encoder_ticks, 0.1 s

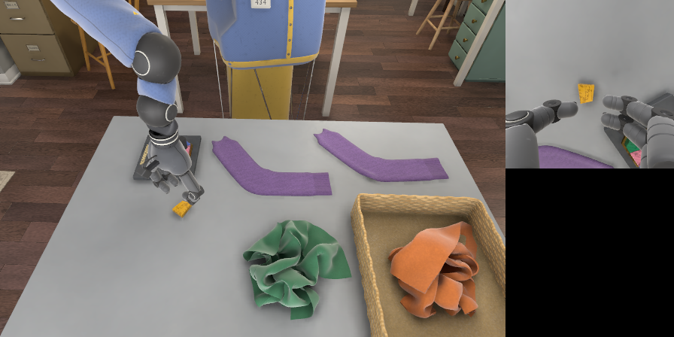R joints 121 46 -129 104 -70 16 -80, 762 -366 59, 0 0 -100, -72 -69 0, 36, tips 0 -30 159, 15 28 160, -15 29 160. Torso joints 554. Camera 1331 -263 726, -68 10 -73, 15 99 0
3421,2571,581,3226,1252,2234,1134,36,0,-30,159,15,28,160,-15,29,160,554

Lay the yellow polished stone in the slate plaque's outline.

3405,2569,580,3219,1265,2220,1138,36,0,-30,159,15,28,160,-15,29,160,554
